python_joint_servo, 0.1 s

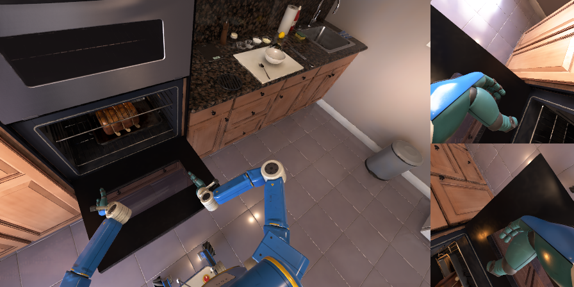R joints 77 64 -103 124 14 -69 -91, 598 -206 780, 99 13 -4, 0 -33 -95, 58, tips 15 10 124, 21 83 125, 4 83 125. L joints 56 50 -61 95 28 -76 -137, 720 230 791, 97 -3 -22, 19 -45 87, 57, tips 15 -11 124, 21 -82 125, 4 -83 125. Torso joints 453. Base. Camera 228 88 1779, 39 -43 -81, -56 -81 16
right.servo_j([1.335, 1.125, -1.794, 2.165, 0.248, -1.212, -1.591])
right.gripper.move(0.058)
right.move_thumb(0.015, 0.010, 0.124)
right.move_index(0.021, 0.083, 0.125)
right.move_middle(0.004, 0.083, 0.125)
left.servo_j([0.980, 0.878, -1.062, 1.658, 0.496, -1.321, -2.395])
left.gripper.move(0.057)
left.move_thumb(0.015, -0.011, 0.124)
left.move_index(0.021, -0.082, 0.125)
left.move_middle(0.004, -0.083, 0.125)
torso.move(0.453)
base.move(0.000, 0.000, 0.000)

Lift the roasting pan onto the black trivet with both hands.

right.servo_j([1.442, 0.997, -1.795, 1.916, 0.522, -1.160, -1.759])
right.move_index(0.021, 0.084, 0.125)
left.servo_j([1.004, 0.825, -1.082, 1.613, 0.483, -1.353, -2.395])
left.move_thumb(0.015, -0.010, 0.124)
left.move_index(0.021, -0.083, 0.125)
